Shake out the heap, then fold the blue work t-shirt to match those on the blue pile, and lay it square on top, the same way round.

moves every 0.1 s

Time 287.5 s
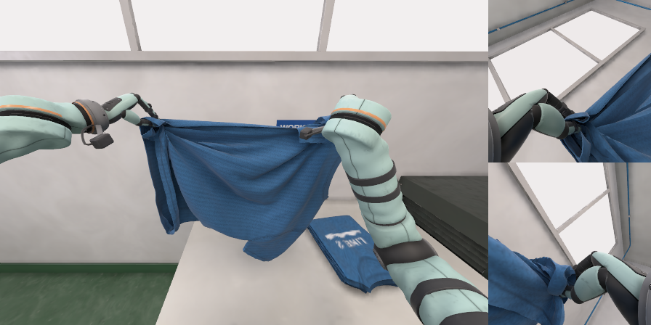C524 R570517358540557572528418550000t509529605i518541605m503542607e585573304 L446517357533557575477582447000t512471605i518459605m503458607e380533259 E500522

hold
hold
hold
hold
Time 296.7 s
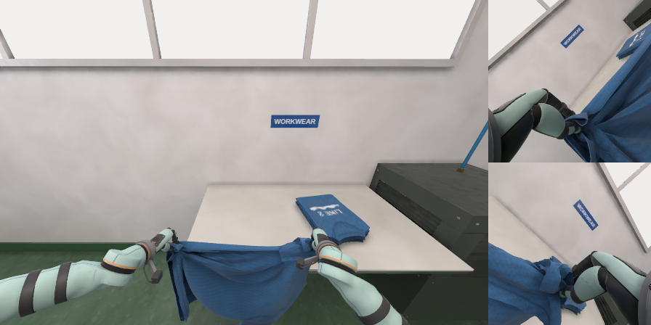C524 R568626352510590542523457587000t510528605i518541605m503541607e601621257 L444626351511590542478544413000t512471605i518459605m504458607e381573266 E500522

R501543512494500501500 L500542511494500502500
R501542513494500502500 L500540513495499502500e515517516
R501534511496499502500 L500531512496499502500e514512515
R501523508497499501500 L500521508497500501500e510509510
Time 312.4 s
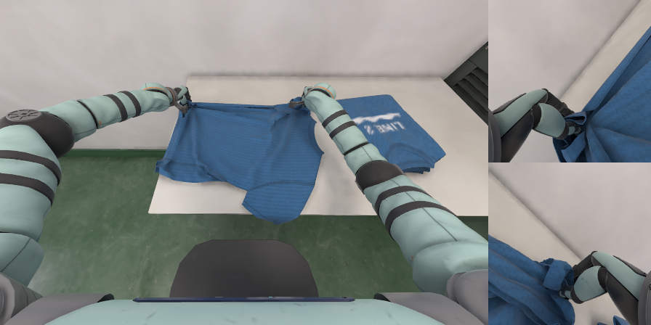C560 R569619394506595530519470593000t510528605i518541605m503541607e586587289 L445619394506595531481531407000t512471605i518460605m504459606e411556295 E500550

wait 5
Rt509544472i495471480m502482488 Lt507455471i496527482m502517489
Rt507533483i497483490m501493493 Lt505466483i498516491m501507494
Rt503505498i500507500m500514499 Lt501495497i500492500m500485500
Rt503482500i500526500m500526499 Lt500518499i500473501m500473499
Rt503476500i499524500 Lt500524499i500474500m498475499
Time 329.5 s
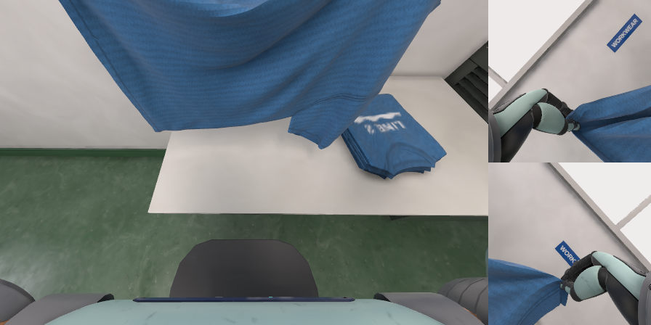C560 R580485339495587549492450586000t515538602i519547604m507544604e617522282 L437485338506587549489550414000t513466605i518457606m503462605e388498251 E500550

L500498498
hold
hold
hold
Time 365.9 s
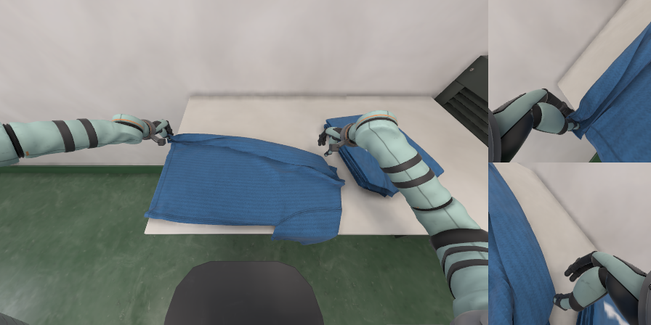C555 R576608343500600500491500600035t513516604i518563605m503563605e618590262 L430618364502599517487517402000t513465605i519456606m503462605e390543279 E500545

R500499504500506500500t500505500m501499500
R500501506500510501500t501519496i499488498m501494499
R500504506500513500500t500501500i500499500m500499500
R499507506500514500500t501514496i500490498m500494499
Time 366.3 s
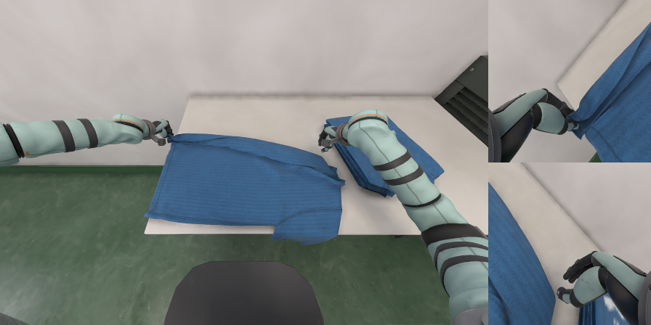C555 R576610346500600500507500600019t513526603i517556605m504559605e615591264 L430618364502599517487517402000t513465605i519456606m503462605e390543279 E500545

R499509505500514500500t499493502i500503501m500500501
R500511503500514500500
R500512502500514500500t499491502
R500515500500509500500
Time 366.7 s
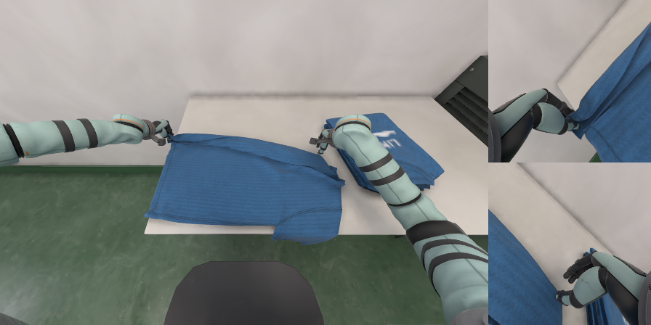C555 R576615347499600500526501596024t512522605i517557605m504559606e610594266 L430618364502599517487517402000t513465605i519456606m503462605e390543279 E500545

R500518499
R500516499
R500512499
R500507499
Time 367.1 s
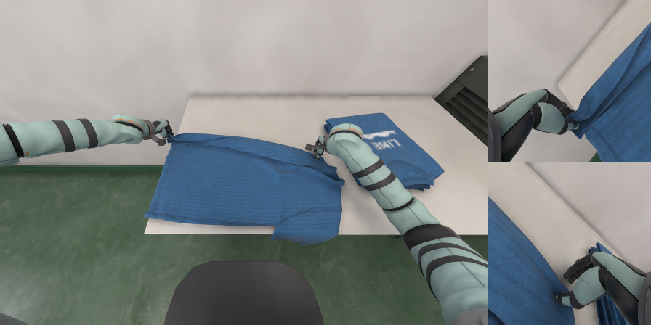C555 R576623348499600499529501596026t512520605i517558605m504559606e609596264 L430618364502599517487517402000t513465605i519456606m503462605e390543279 E500545

R500501499500501500500
hold
R500499499
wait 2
Rt501499500
R500500499
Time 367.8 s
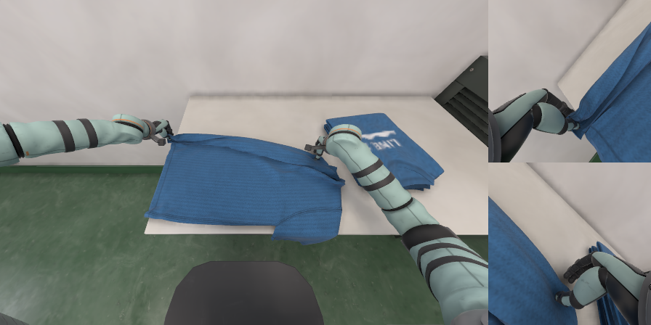C555 R576623348499600499530501596026t513520605i517558605m504559606e609597264 L430618364502599517487517402000t513465605i519456606m503462605e390543279 E500545

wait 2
R500500499
Rt500503500i500497500m500497500
Rt500505500i500494500m500494500
hold
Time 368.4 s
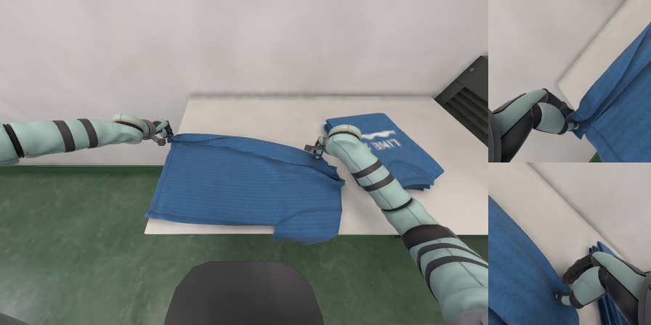C555 R576623348499600499530501596021t513522605i517555606m504556606e609597264 L430618365502599517487517402000t513465605i519456606m503462605e391543279 E500545

Rt500505500i500494500m500494500
Rt500504500i500494500m500494500
Rt500504500i500494500m500494500
Rt500505500i500494500m500494500
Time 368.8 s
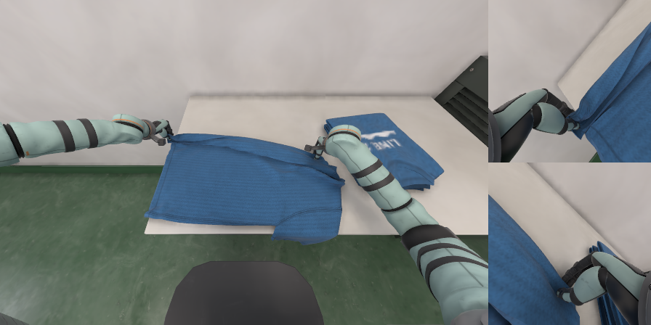C555 R576623348499600499530501596011t513526605i517549606m504550606e609597264 L430618365502599517487517402000t513465605i519456606m503462605e391543279 E500545

R501500499t500505500i500494500m500494500
Rt500506500i500493499m500494499
Rt500507499i500493498m500493499
Rm500493499
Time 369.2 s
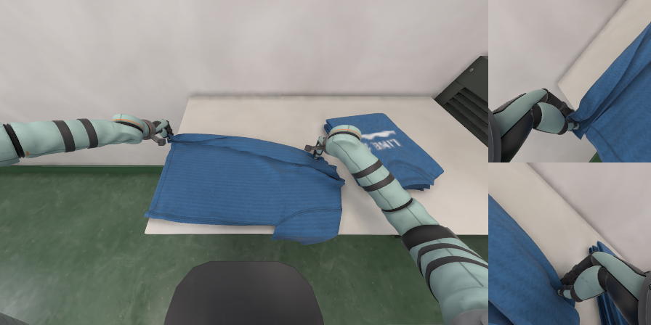C555 R576623348499600499530501596002t513529606i518543606m504543606e609597264 L430618365502599517487517402000t513465605i519456606m503462605e391543279 E500545

Rt501519493i499487495m500493496
Rt504535482i497477488m501488492
R500501499t506545470i495470480m502484489
Rt506545470i494472481
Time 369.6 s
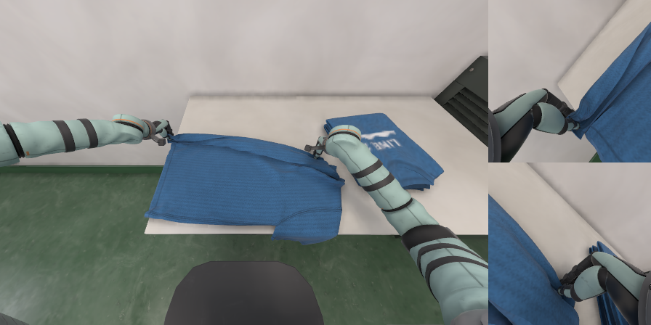C555 R576623348499600499530501596000t513530605i518541605m503542606e609597264 L430618365502599517487517402000t513465605i519456606m503462605e391543279 E500545

R500500499
hold
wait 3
R501495501501499500500 L501495501
R500489504502498499500 L501492504501500500500
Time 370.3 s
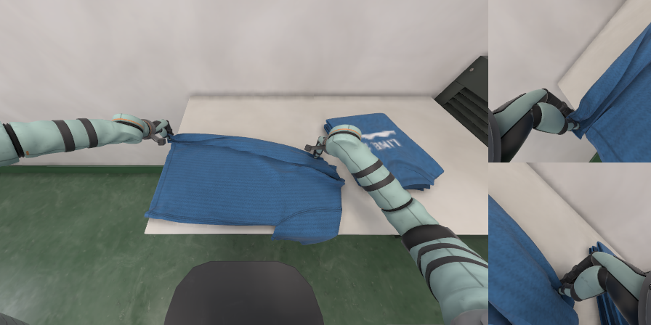C555 R576623348499600500529500596000t513531605i518541605m503542606e609597264 L430617365502598517487517402000t513465605i519456606m503462605e391542279 E500545

R500481508502497499500i495471480 L501488507
R500476511503496499500 L500485510501500500500e507491507
R500475512503496499500 L500484511502500500500e507491507
R501475513503496499500 L501485511
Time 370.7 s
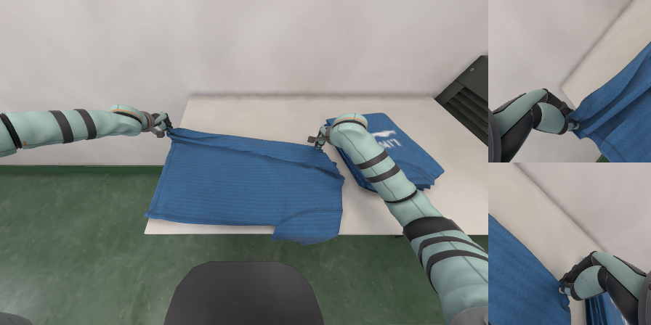C555 R576614353501600504524496597000t513532605i519541605m503539604e609593268 L430612369502598519487519403000t513465605i519456606m503462605e392539281 E500545

R501477514503496500500 L501485511502500500500
R500478515503496500500 L501485511
R500478515504496499500 L500485511501500499500
R501479516504497499500 L501486511501500499500
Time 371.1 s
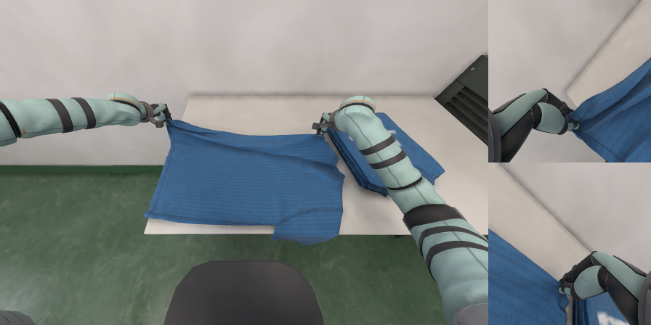C555 R576604360502600508518492598000t513532605i519541605m503539604e609588274 L430606375503598521487521403000t513465605i519456606m503462605e395536283 E500545

R501479518504497500500 L501486511502500500500
R501480519503497500500 L500485512
R501481519503497499500 L500486512
R500482520504497499500 L501487511501500500500
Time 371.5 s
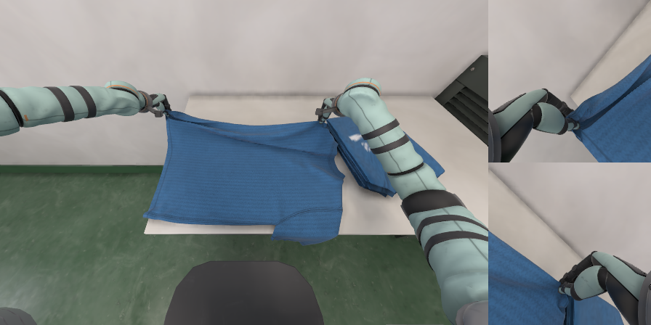C555 R576596369502599513513487598000t513532605i519542605m503539604e606583280 L430600381503597522487522403000t513465605i519456606m503462605e398534285 E500545

R500483521504497500500 L500487511502500500500
R501484521504497500500 L500488511
R501486521504497500500 L500490511501499500500
R501487521504497500500 L500491510502499500500
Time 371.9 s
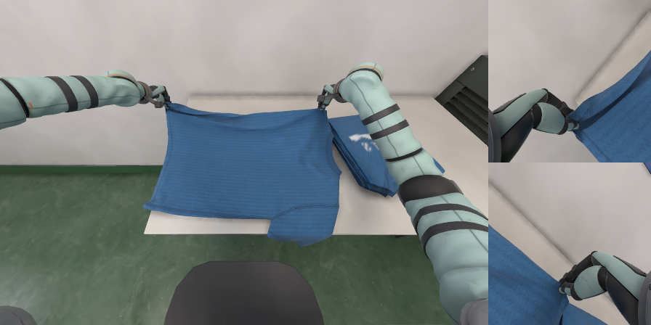C555 R576591377501599517509483598000t513532605i519541605m503539604e603578285 L430596386503597524488524404000t513465605i519456606m503462605e402532288 E500545

R501488522505497499500 L500491510
R501489522505497499500 L500491509
R501492518504498500500 L500493507501500500500e510500507
R501494513503499500500 L501495504
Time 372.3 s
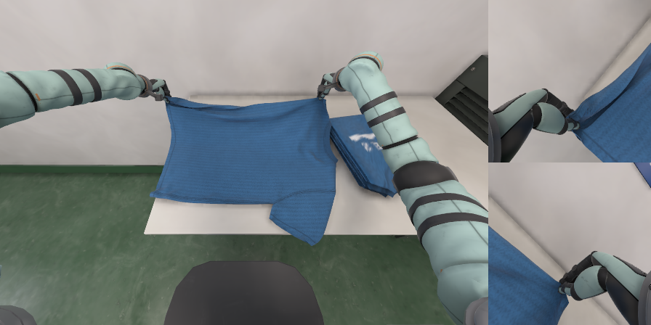C555 R577586389501597523504477597000t513532605i519541605m503539604e599573290 L430593391503597525488526404000t513465605i519456606m503462605e405532290 E500545

R501496506
hold
L500498498
hold
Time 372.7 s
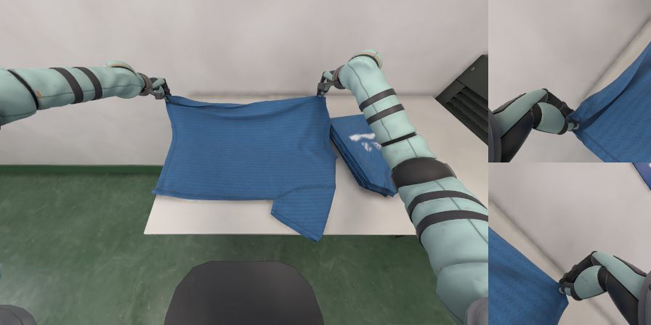C555 R577585391501597524504476597000t513532605i519541605m503539604e598572291 L430592392503597526488526404000t513465605i519456606m503462605e405532291 E500545

hold
hold
hold
hold
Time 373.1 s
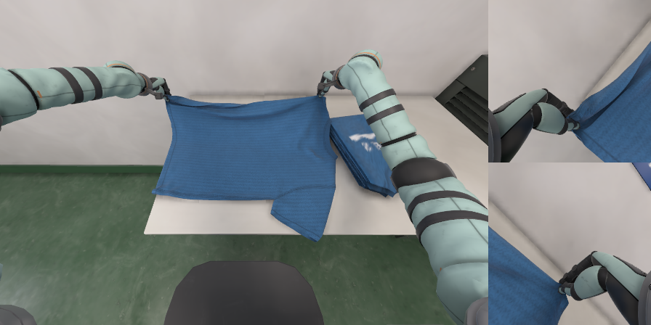C555 R577586391501597525504475597000t513532605i519541605m503539604e598572291 L430592392503597526488526404000t513465605i519456606m503462605e405532291 E500545

hold
hold
hold
hold
hold
hold
hold
hold
hold
hold
Ri495471481
hold
hold
Ri495471480m502486491
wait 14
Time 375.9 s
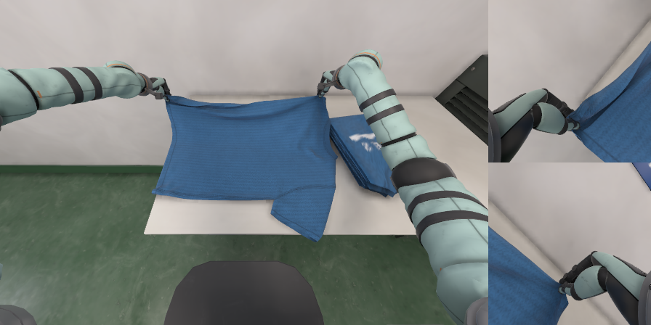C555 R577586391501597525504475597000t513533605i518541605m503539605e599573291 L430593392503597526488526404000t513465605i519456606m503462605e405532290 E500545

hold
hold
hold
hold
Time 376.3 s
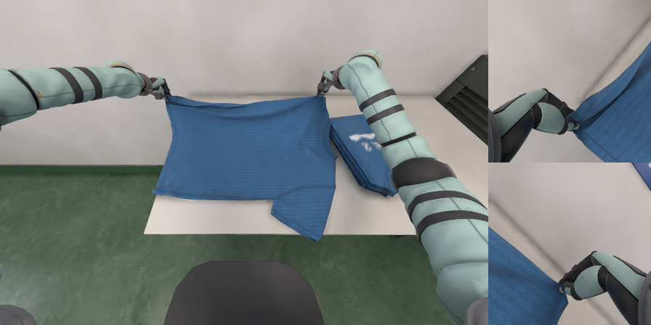C555 R577586391501597525504475597000t513533605i518541605m503539605e599573291 L430592392503597526488526404000t513465605i519456606m503462605e405532291 E500545

hold
hold
hold
hold
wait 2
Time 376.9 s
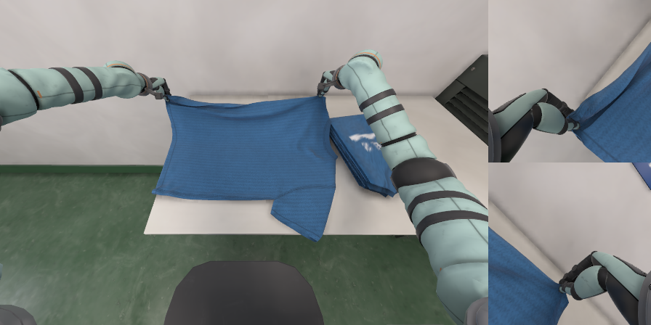C555 R577586391501597525504475597000t513534604i518540605m503539605e599573291 L430592392503597526488526404000t513465605i519456606m503462605e405532291 E500545

hold
hold
R500502497 L501501497
R500507494499500500500 L501504496
R500511492498500500500 L500507495
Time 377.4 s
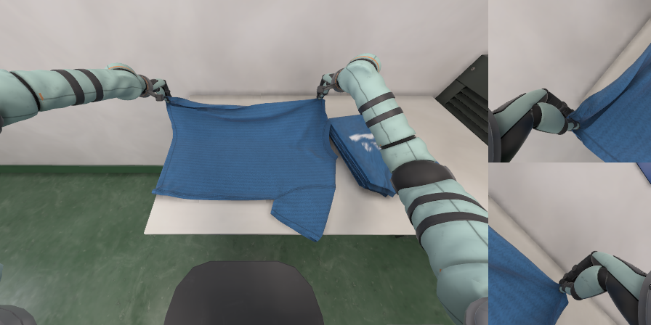C555 R577588389501597523504477597000t513534604i518540605m503539605e599574290 L430594391503597526488526404000t513465605i519456606m503462605e405532291 E500545

R500514490498500500500 L500509494
R500516488498500500500 L501509493501501500500
R500515488498500500500 L501509493
R500515487498500500500 L500509493
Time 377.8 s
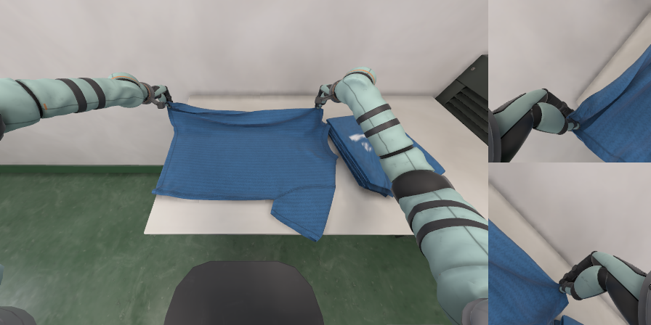C555 R577596385501598521504479598000t513534604i518540605m503539605e601578287 L430599389503596526487527404000t513465605i519456606m503462605e404534290 E500545

R500515487498500501500 L501508493
R500514487498500501500 L501508492501500500500
R501514487498500500500 L500509492
R500513486498500500500 L500509492
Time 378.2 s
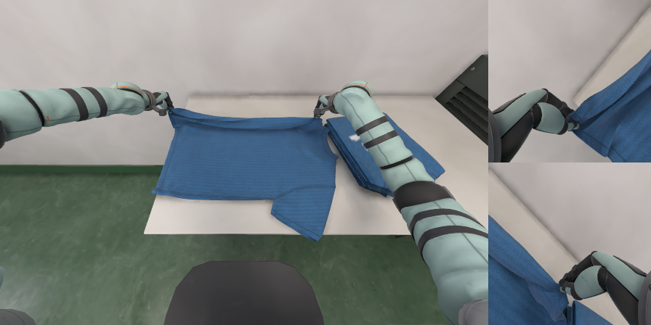C555 R577602380501598518504482598000t513534604i518540605m503539605e603583282 L430603387503596527487527405000t513465605i519456606m503462605e402537289 E500545

R500512485498500500500 L500508491501500500500
R500512485498500500500 L501508491
R500512485498500500500 L500508491502500499500
R500512484498500500500 L500508490
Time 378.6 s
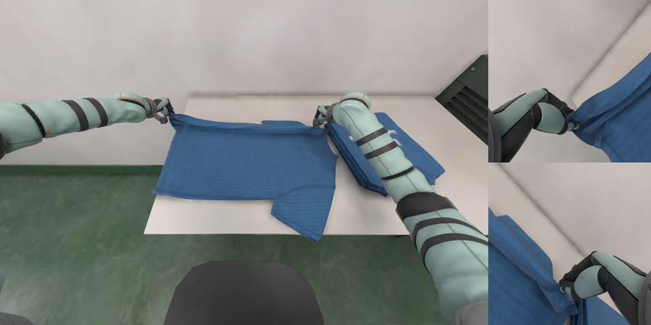C555 R577609373501599515504485599000t513534604i518540605m503539605e605586278 L430608383504596529488530405000t513465605i519456606m503462605e398542286 E500545

R500511484498500501500 L500507490501500500500
R501511483498500501500 L500507489502500500500
R501511483498499500500 L501507489
R500510483498499500500 L501507489501500500500
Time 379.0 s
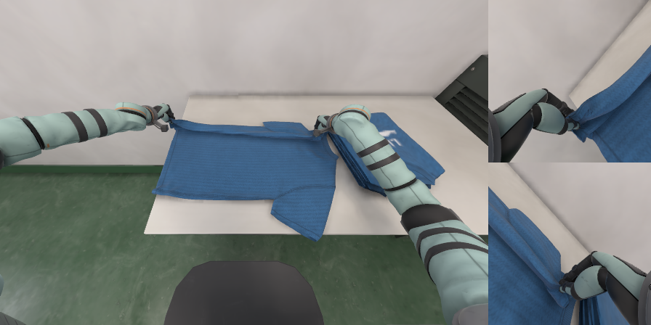C555 R577615366500599512503488599000t513534604i518540605m503539605e608590272 L430611380504595531488531406000t513465605i519456606m503462605e395546283 E500545

R500510482498500500500 L500507488501500500500e495508494
R501510481497500500500 L500506488502500499500e495508494
R501508481 L500505489
R500506485498500500500 L500505490501500500500
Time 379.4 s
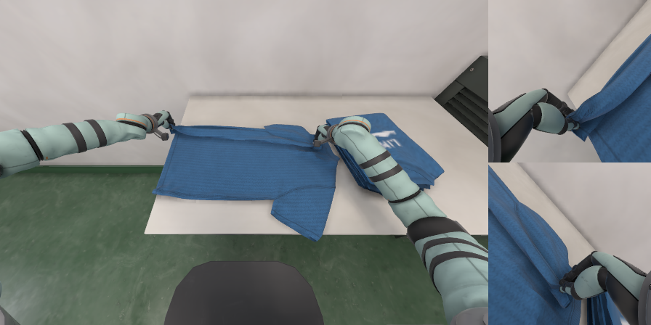C555 R577620358500600510503490599000t513534604i518540605m503540605e611593267 L430615375504594533488533407000t513465605i519456606m503462605e392550280 E500545

R500504489 L500503493
R500502494 L500500496501500500500
hold
hold
hold
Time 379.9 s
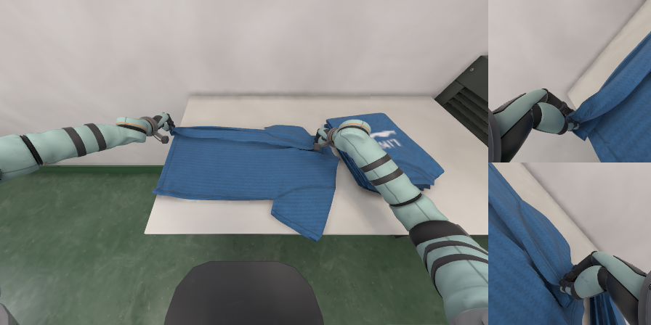C555 R577621356501600508503492600000t513534604i518540605m503540605e611594265 L430616374504594534488534407000t513465605i519456606m503462605e391552279 E500545

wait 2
Rt506537476i496475484m502488492
Rt503518491i498492495m501501498
Rt501493499i500512500m500515500
Rt500484501i500519501m500520501
Rt501480501i501520500m501519500
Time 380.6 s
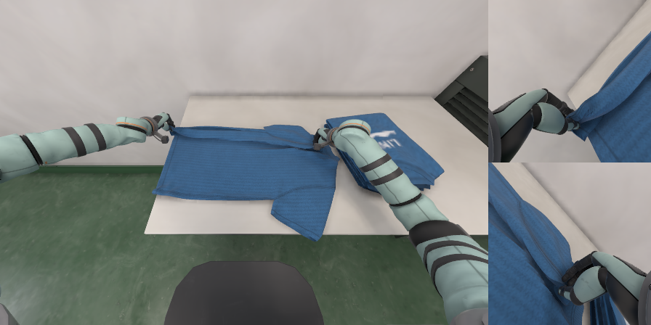C555 R577621356501600508503492600017t513526604i518554606m503556605e611594265 L430616374504594534488534407000t513465605i519456606m503462605e391552279 E500545

Rt500486501i500513500m501510500
Rt500495500i500504500m500502500
Ri500499500
Rt500501500
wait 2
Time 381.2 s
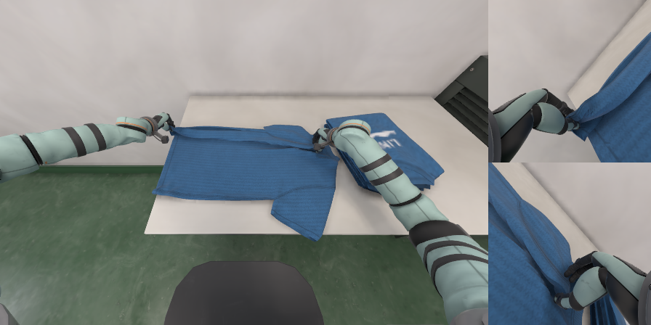C555 R577621356501600508503492600031t513518604i518561605m503561605e611594265 L430616374504594534488534407000t513465605i519456606m503462605e391552279 E500545

R500489499
R501479500
R500475502t501507499i500495499m500497499
R499477505t501513497i500491498m500495498
